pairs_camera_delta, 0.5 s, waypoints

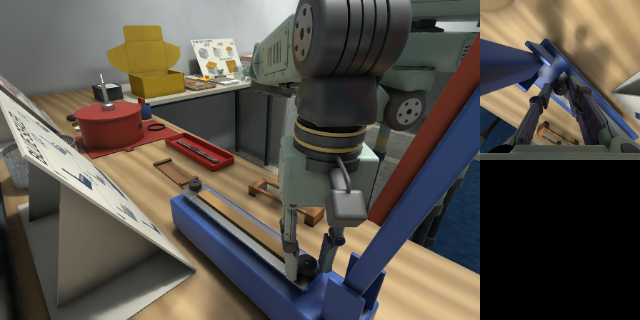R 84 117 322, 0 89 45, -100 -2 5, 31. Base. Camera 1161, 0 -89 -46

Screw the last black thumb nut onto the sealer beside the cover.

position x=-1 y=+0 z=+0 rotation rx=+0.0 ry=-5.9 rz=-3.0 grip=-12 | base forward=+0 left=+0 turn_left=+0.0
